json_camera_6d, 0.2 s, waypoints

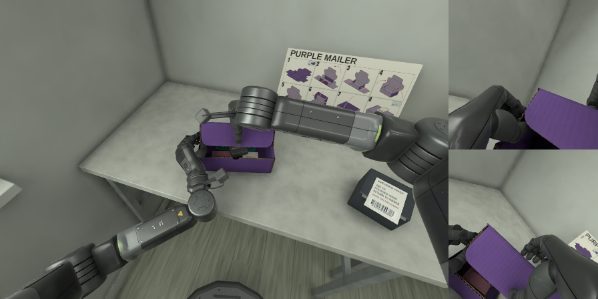R 36 -58 580, 1 53 85, -11 -84 52, 64, tips 15 7 124, 21 86 125, 4 85 125, -13 85 122, -27 88 109. L -76 -38 616, 27 -58 77, 80 58 16, 0, tips 18 -38 124, 21 -55 127, 4 -46 124, -11 -45 120, -28 -49 110. Base. Head 3 44. Camera 544, 0 -67 -74
{"right": {"position": [0.036, -0.058, 0.580], "rotation": [-0.993, 0.103, -0.048, -0.113, -0.844, 0.525], "gripper": 0.064, "thumb": [0.015, 0.007, 0.124], "index": [0.021, 0.086, 0.125], "middle": [0.004, 0.085, 0.125], "ring": [-0.013, 0.085, 0.122], "little": [-0.027, 0.088, 0.109]}, "left": {"position": [-0.076, -0.038, 0.616], "rotation": [0.545, -0.569, -0.616, 0.795, 0.584, 0.164], "gripper": 0.000, "thumb": [0.018, -0.038, 0.124], "index": [0.021, -0.055, 0.127], "middle": [0.004, -0.046, 0.124], "ring": [-0.011, -0.045, 0.120], "little": [-0.028, -0.049, 0.110]}, "base": [0.000, 0.000, 0.000], "head": [0.052, 0.768]}

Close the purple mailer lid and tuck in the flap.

{"right": {"position": [0.036, -0.058, 0.581], "rotation": [-0.993, 0.104, -0.048, -0.113, -0.845, 0.523], "gripper": 0.061, "thumb": [0.016, 0.010, 0.125], "index": [0.021, 0.087, 0.125], "middle": [0.004, 0.085, 0.125], "ring": [-0.013, 0.085, 0.122], "little": [-0.028, 0.088, 0.109]}, "left": {"position": [-0.075, -0.037, 0.617], "rotation": [0.554, -0.568, -0.609, 0.786, 0.599, 0.156], "gripper": 0.000, "thumb": [0.018, -0.037, 0.124], "index": [0.021, -0.055, 0.127], "middle": [0.004, -0.046, 0.124], "ring": [-0.011, -0.045, 0.120], "little": [-0.028, -0.049, 0.110]}, "base": [0.000, 0.000, 0.000], "head": [0.053, 0.768]}
